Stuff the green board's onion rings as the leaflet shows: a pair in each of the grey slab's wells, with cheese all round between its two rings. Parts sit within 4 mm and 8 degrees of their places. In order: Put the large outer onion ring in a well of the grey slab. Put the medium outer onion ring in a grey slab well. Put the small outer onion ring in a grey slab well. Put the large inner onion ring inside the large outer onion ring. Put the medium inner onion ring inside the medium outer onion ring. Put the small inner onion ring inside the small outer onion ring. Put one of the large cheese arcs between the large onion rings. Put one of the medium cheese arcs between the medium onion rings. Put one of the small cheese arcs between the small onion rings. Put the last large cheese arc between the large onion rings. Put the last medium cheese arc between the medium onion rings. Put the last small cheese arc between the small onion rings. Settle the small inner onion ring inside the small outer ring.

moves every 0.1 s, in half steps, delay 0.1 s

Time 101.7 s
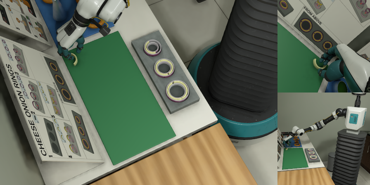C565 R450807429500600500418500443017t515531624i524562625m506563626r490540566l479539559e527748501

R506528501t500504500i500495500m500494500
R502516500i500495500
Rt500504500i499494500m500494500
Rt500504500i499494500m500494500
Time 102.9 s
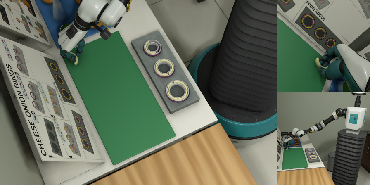C565 R450811429500600500418500443003t515536624i524555625m506555625r490540562l479539555e528751499

Rr500500497l500500498
hold
R504494503r500501497l500501498
hold
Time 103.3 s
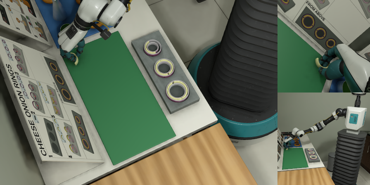C565 R450811429500600500418500443003t515536624i524554625m506555625r491540559l479539553e528750499

hold
Rr499501499l500501499
hold
R502490500
R502470500r500501499l500501499
R508450502500502500500
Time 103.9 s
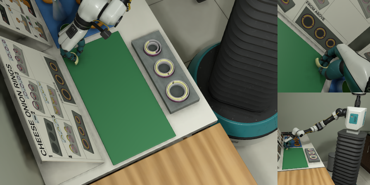C565 R450809429500600500418500443003t515536624i524554625m506555625r490542557l479541551e527749500

R530436504500504500500
R560438507500508500500
R594460510500510500500
R620484513500512498500
